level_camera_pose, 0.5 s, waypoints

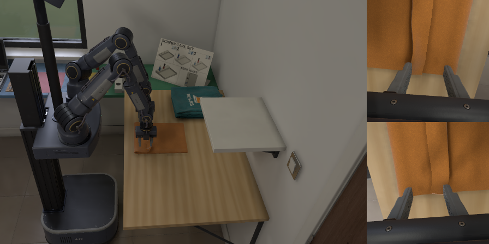R -94 1315 1345, -2 100 5, 99 1 13, 50. L -116 1315 1553, 0 100 -5, -99 0 -13, 52. Base. Camera 2172, 6 64 76, 100 -9 0
R476829586498600505599501513050 L471829638500600495401500487052 B500500500

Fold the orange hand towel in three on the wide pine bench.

R479837586502600506599497512049 L474837639504600495401503487052
